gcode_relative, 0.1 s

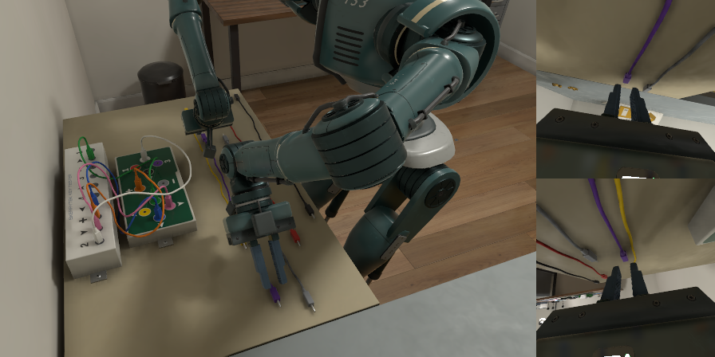R 369 -179 38, -2 -70 -71, 100 -1 -2, 18. L 373 311 38, -1 71 -70, -100 0 1, 18. Base. Camera 540 736 634, -27 -72 -64, -94 35 -1

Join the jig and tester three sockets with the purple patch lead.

T1 G91 G1 X0.1 Y0.1 Z-6.0
T2 G91 G1 X0.0 Y0.0 Z-6.1
